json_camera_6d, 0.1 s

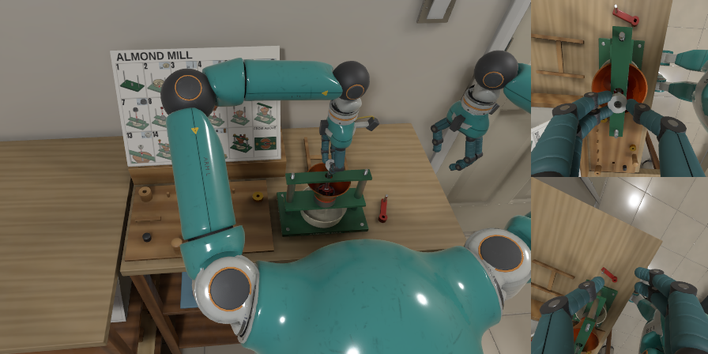R 427 -52 922, -3 64 77, 53 66 -53, 42, tips 0 -30 145, 12 29 147, -12 29 147. L 155 -33 919, -1 63 78, 9 77 -63, 16, tips 0 16 145, 12 -18 146, -12 -16 146. Base. Camera 890, 2 -64 -77
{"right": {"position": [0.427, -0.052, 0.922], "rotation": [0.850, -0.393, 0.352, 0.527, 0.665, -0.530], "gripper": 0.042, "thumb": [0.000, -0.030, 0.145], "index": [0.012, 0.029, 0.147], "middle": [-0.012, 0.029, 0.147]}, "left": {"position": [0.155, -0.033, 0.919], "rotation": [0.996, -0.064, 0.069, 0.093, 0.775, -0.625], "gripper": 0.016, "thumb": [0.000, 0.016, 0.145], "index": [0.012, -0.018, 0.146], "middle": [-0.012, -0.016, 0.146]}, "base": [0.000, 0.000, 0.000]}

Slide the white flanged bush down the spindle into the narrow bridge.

{"right": {"position": [0.427, -0.052, 0.922], "rotation": [0.850, -0.393, 0.352, 0.527, 0.665, -0.530], "gripper": 0.042, "thumb": [0.000, -0.029, 0.145], "index": [0.012, 0.029, 0.147], "middle": [-0.012, 0.029, 0.147]}, "left": {"position": [0.155, -0.023, 0.930], "rotation": [0.996, -0.064, 0.068, 0.093, 0.775, -0.625], "gripper": 0.001, "thumb": [0.000, 0.000, 0.138], "index": [0.012, -0.005, 0.141], "middle": [-0.012, -0.004, 0.142]}, "base": [0.000, 0.000, 0.000]}
